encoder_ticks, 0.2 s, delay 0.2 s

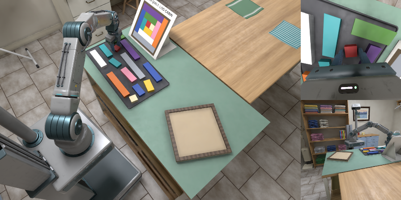R joints -38 60 -10 62 10 59 107, 616 367 32, 0 0 -100, 98 19 0, 48. Torso joints 555. Base. Camera 64 -461 973, 38 35 -86, 69 -73 1
1612,2729,1935,2752,2161,2718,3268,48,555,0,0,2048

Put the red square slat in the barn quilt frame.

1613,2730,1935,2756,2161,2712,3267,35,555,0,0,2048
